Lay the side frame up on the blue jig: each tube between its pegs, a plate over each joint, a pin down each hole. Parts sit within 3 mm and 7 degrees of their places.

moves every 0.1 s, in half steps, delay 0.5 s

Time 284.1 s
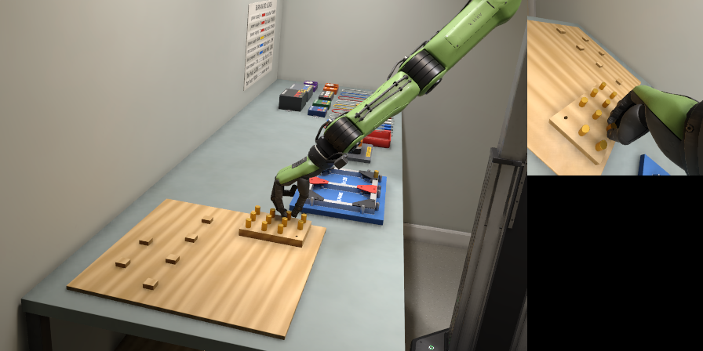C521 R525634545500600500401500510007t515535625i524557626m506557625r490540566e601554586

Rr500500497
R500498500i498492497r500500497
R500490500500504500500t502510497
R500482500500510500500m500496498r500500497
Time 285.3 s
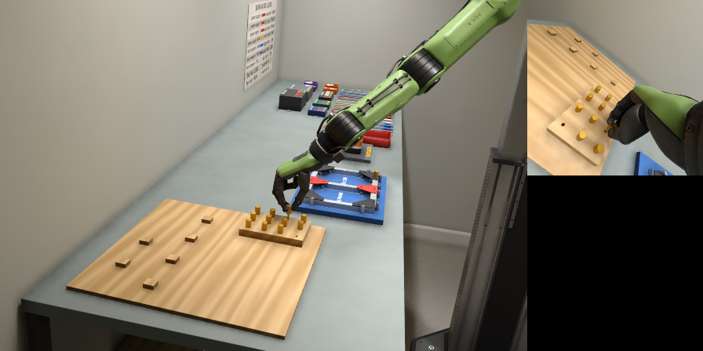C521 R525629545500600500402500519003t514537624i524555626m506555625r490541558e600554588

R587502567503518503500
R587504567503518503500
R587504567501518503500
R586502568501516503500
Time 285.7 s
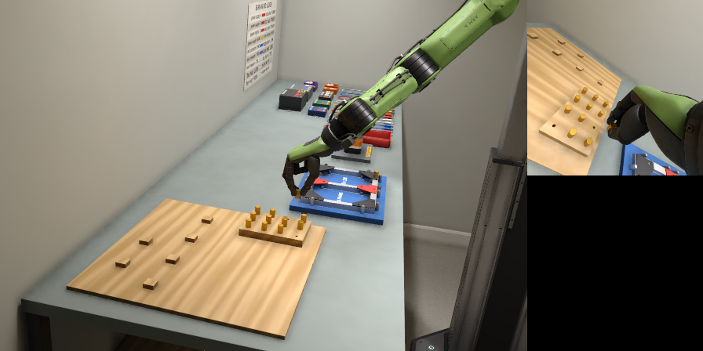C521 R531620550496600502405495531003t514537624i524555626m506554625r490542556e601555599

R586500568501516503500
R586498568499516502500
R584500570500518500500
R583502571500518500500
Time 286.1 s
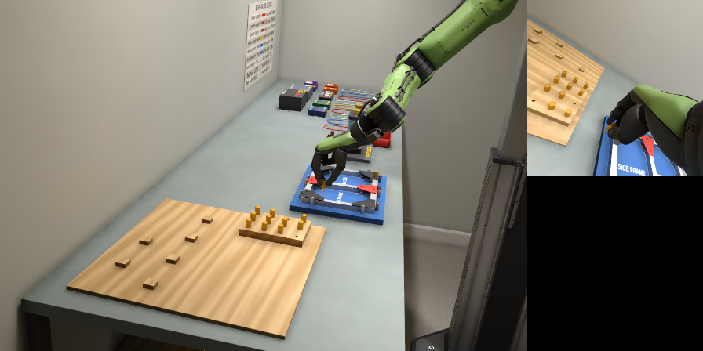C521 R549619563492600504410491543003t514537624i524555626m506554625r490543556e605556617

R580512572499518497500
R571522569498516495500
R551530554498512495500
R533532535498508495500
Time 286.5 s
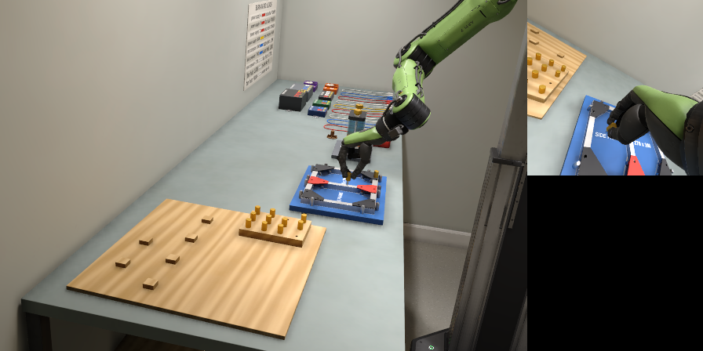C521 R566618578491599505416490553003t514537624i524555626m506554625r490543556e610553632

R518526520500504496500
R509516510501502498500
R503508503501502498500
hold
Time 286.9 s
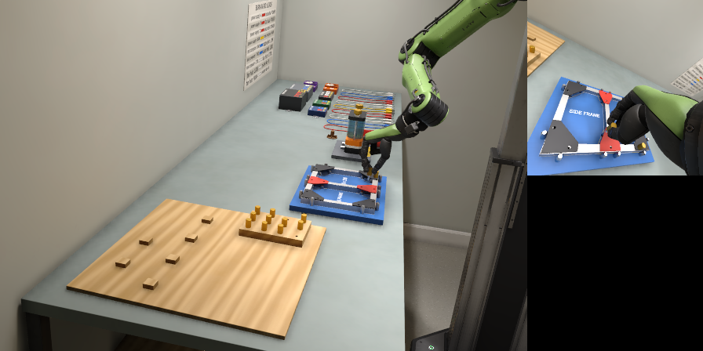C521 R582620593493600505423491563003t514537624i524555626m506554625r490543556e616550644

hold
hold
hold
hold
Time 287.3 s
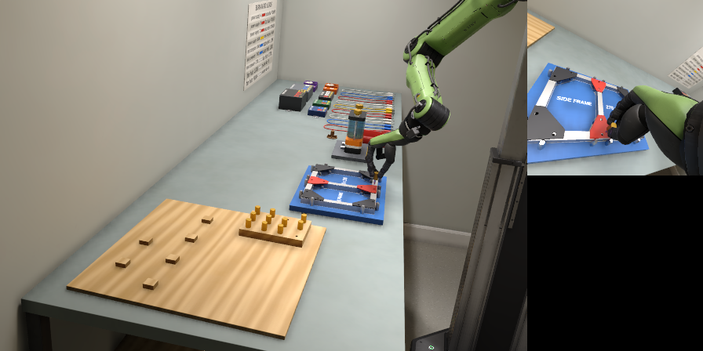C521 R587625598496600504425494566003t514537624i524555626m506554625r490543556e619550647

hold
R501504498497504501500
R502510496497506501500
R502514496497508501500
R501516498500510500500
R501518498500510500500
R501518498500510500500
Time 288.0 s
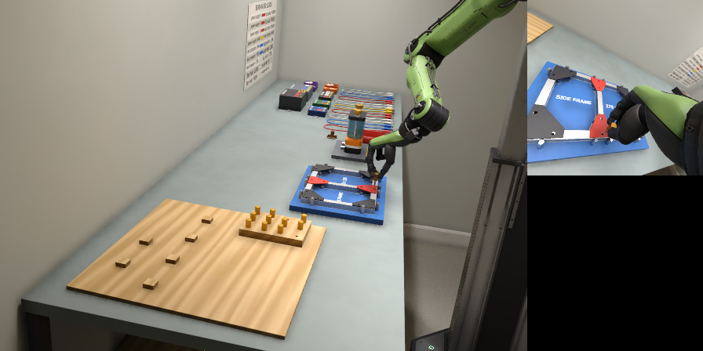C521 R587625598496600504426494566003t514537624i524555626m506554625r490543556e620551647

R500514500500508500500
R500508500499506502500
R500504500
hold
